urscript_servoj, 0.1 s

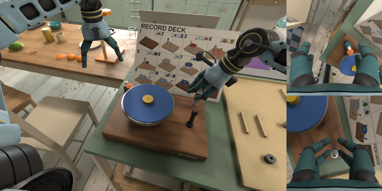R joints 102 17 -98 73 -63 69 -126, 540 34 134, 1 42 -91, 100 -4 0, 14, tips 19 -15 131, 19 15 131, -19 16 131, -19 -16 131. L joints 128 65 -111 90 -75 104 -21, 469 381 211, 0 0 -100, 71 -71 0, 112, tips 19 66 131, 19 -66 131, -19 -66 131, -19 66 131. Torso joints 649. Base. Camera 126 38 490, 62 31 -72, 45 -89 0
servoj([1.7884, 0.3049, -1.7079, 1.2703, -1.1007, 1.2046, -2.2025]) # right
rq_move(224) # right
set_thumb([0.019, -0.015, 0.131]) # right
set_index([0.019, 0.015, 0.131]) # right
set_middle([-0.019, 0.016, 0.131]) # right
set_ring([-0.019, -0.016, 0.131]) # right
servoj([2.2320, 1.1347, -1.9397, 1.5722, -1.3032, 1.8087, -0.3702]) # left
rq_move(0) # left
set_thumb([0.019, 0.066, 0.131]) # left
set_index([0.019, -0.066, 0.131]) # left
set_middle([-0.019, -0.066, 0.131]) # left
set_ring([-0.019, 0.066, 0.131]) # left
set_torso([0.649])
set_base([0.000, 0.000, 0.0000])

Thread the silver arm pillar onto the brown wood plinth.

servoj([1.7790, 0.2726, -1.7109, 1.2582, -1.1126, 1.1832, -2.1873]) # right
rq_move(223) # right
set_middle([-0.019, 0.000, 0.124]) # right
set_ring([-0.019, 0.001, 0.124]) # right
set_index([0.019, -0.067, 0.131]) # left
set_middle([-0.019, -0.065, 0.131]) # left
set_base([0.000, 0.000, -0.0002])
